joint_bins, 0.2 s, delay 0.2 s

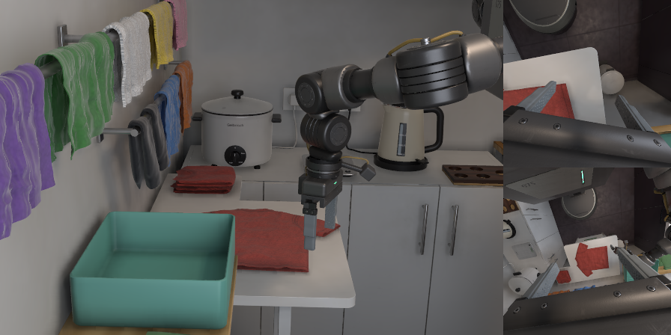R joints 170 -8 -113 82 -60 83 -172, 312 49 686, 0 0 -100, 0 100 0, 110. L joints 81 33 -99 87 -76 -7 120, 543 270 122, 0 0 -100, 41 91 0, 110. Torso joints 899. Base. Camera 673 1519 645, 1 -95 -30, -100 -1 1

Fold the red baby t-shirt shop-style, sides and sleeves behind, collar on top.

127 129 129 129 128 127 129 255 128 131 124 141 130 125 137 255 129 139 128 128
